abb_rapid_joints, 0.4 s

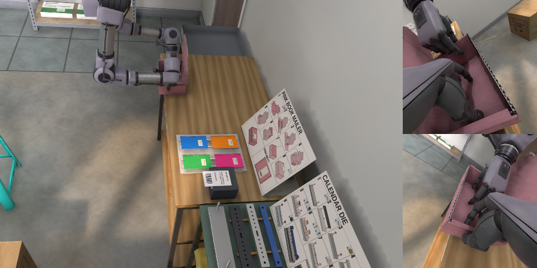R joints -15 1 103 -148 80 102, 298 -88 847, -3 -9 -100, 26 96 -9, 8, tips 13 28 123, 21 58 123, 5 45 63, -12 42 56, -28 40 51. L joints -8 -3 88 -146 82 87, 318 49 817, -1 1 -100, -4 100 1, 45, tips 15 -6 124, 24 -87 125, 5 -43 74, -11 -40 66, -27 -38 59. Torso joints 578. Base. Camera 60 -1477 2039, 22 64 -73, 97 -17 14
T_ROB_R: MoveAbsJ [-14.7,1.2,102.6,-147.8,80.2,102.1], vmax, fine, tool0;
T_ROB_R: g_MoveTo 8.0;
T_ROB_R: Set_thumb [13.2,28.4,123.3];
T_ROB_R: Set_index [21.5,58.3,123.1];
T_ROB_R: Set_middle [5.0,44.7,62.7];
T_ROB_R: Set_ring [-11.7,42.4,56.4];
T_ROB_R: Set_little [-27.8,40.4,50.7];
T_ROB_L: MoveAbsJ [-7.6,-3.1,88.1,-146.2,81.5,86.7], vmax, fine, tool0;
T_ROB_L: g_MoveTo 44.6;
T_ROB_L: Set_thumb [15.3,-5.6,124.4];
T_ROB_L: Set_index [24.2,-87.2,125.4];
T_ROB_L: Set_middle [5.0,-43.3,73.9];
T_ROB_L: Set_ring [-11.3,-39.9,65.8];
T_ROB_L: Set_little [-27.1,-37.8,59.1];
Set_torso [578.5];
Set_base [0.0,0.0,0.0];

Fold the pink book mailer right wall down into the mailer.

T_ROB_R: MoveAbsJ [-14.0,-2.3,103.8,-156.9,83.5,103.3], vmax, fine, tool0;
T_ROB_R: g_MoveTo 0.0;
T_ROB_R: Set_thumb [13.8,31.2,122.0];
T_ROB_R: Set_index [21.6,62.4,123.5];
T_ROB_R: Set_middle [5.0,44.7,62.6];
T_ROB_R: Set_ring [-11.8,42.3,56.6];
T_ROB_R: Set_little [-27.6,40.5,50.7];
T_ROB_L: MoveAbsJ [-7.9,-3.9,87.8,-148.9,80.2,86.7], vmax, fine, tool0;
T_ROB_L: g_MoveTo 47.8;
T_ROB_L: Set_thumb [15.5,-5.7,124.4];
T_ROB_L: Set_index [25.1,-94.2,125.4];
T_ROB_L: Set_middle [5.0,-43.5,73.5];
T_ROB_L: Set_ring [-11.5,-39.7,65.1];
T_ROB_L: Set_little [-27.1,-37.8,59.0];
Set_torso [577.5];
